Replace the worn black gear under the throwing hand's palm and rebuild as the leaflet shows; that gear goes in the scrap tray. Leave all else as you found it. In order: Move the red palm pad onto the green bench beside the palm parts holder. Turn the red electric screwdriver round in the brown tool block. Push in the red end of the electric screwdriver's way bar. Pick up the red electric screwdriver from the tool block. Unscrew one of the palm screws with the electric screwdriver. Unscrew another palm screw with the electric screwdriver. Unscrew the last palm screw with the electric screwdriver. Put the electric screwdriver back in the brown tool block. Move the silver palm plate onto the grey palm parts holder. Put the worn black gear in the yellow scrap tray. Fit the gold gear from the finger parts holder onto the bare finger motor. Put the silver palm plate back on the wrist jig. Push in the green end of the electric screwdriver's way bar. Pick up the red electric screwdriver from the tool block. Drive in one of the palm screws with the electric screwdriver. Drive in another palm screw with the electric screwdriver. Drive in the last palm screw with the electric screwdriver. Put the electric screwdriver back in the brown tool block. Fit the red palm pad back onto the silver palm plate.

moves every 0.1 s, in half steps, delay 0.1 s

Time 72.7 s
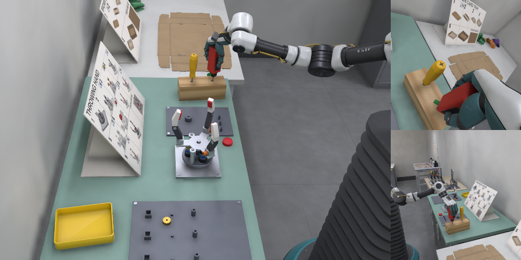C541 R532712595498600500440499580041t515518624i521574625m504575625r487574622l472575609e624684557

R503496498t500504500i500495500m500495500r500494500l500494500
Rt500499500i501500500m500498500r500494500l501494500
Rt501515497i500492498m500497499r500497500l501498500
R503496498t502532491i500485496m500493498r501495499
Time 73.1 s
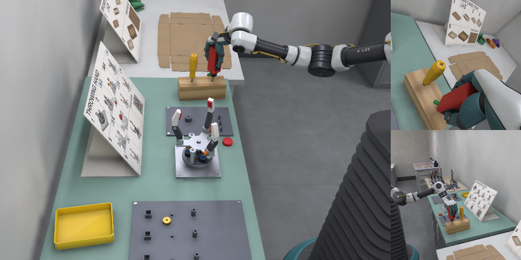C541 R532712595498600500440499580039t516518625i521572625m504572625r487569622l473569609e625684557

Rt502535489i499483495m500493497r501497499
Rt502530491i499485496r501496499
Rt502530491i499483496m500491498r500494498l500498500
Rr500494498
